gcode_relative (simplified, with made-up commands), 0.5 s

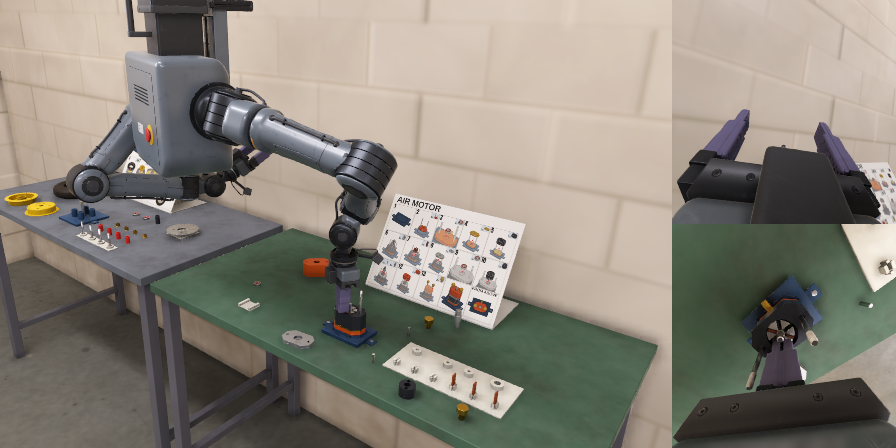R 293 -316 935, 0 0 -100, -17 -99 0, 2. L 328 233 1246, 86 0 51, 0 -100 0, 94. Base. Camera -401 -1396 1640, 49 80 -35, 85 -52 2

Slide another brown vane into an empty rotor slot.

T1 G91 G1 X0.1 Y-7.7 Z-0.2 A0.0 B0.0 C21.4 S0.5
